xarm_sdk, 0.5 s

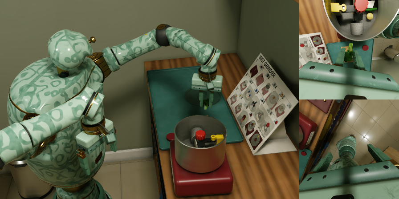R 311 -229 327, 1 0 -100, -29 -96 0, 110. L 540 227 267, -1 -1 -100, -100 -10 1, 25. Base. Camera 767 -914 1091, -31 76 -57, 94 34 -6
right.set_servo_cartesian([311.4, -228.7, 327.2, -179.8, -0.6, -17.0])
right.set_gripper_position(850)
left.set_servo_cartesian([539.9, 227.2, 267.2, 179.6, -0.3, -84.4])
left.set_gripper_position(190)
base.move(0.0, 0.0, 0.0)

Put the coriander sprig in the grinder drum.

right.set_servo_cartesian([311.8, -228.7, 327.1, -179.7, -0.6, -17.0])
left.set_servo_cartesian([518.4, 147.7, 269.7, 179.6, -0.1, -124.3])
left.set_gripper_position(178)
